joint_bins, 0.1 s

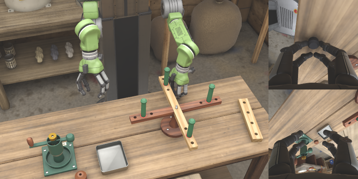R joints 11 -25 40 115 124 143 61, 423 -260 1002, 34 -6 -94, 58 80 16, 55, tips 19 -35 146, 18 36 147, -18 35 146, -18 -35 147. L joints -6 -39 52 81 157 108 -10, 369 118 823, 6 -20 -98, 95 30 0, 27, tips 18 21 146, 18 -21 146, -18 -8 143, -18 9 143. Torso joints 786. Base. Camera 1383 -349 2003, -67 18 -72, 26 97 0

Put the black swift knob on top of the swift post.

128 128 128 128 128 128 128 111 128 128 128 128 128 128 128 128 128 128 128 128 129 127 130 129 127 131 126 22 128 128 128 128 128 128 128 128 128 128 128 128 128 128 128 128
